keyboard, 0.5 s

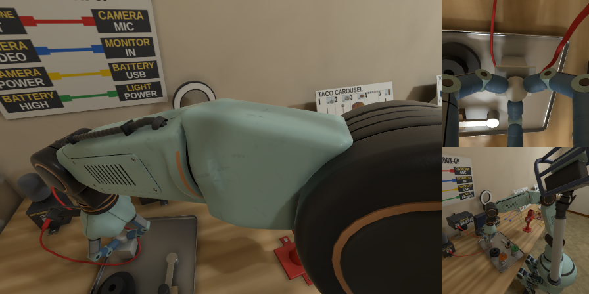R -228 416 237, -9 99 11, 38 -7 92, 20, tips 0 -17 132, 16 9 132, -16 9 132. Base. Camera 487, 0 56 83, 100 0 0

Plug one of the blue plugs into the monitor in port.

> z8 thumb 0 -8 2 index 12 6 4 middle -12 6 4
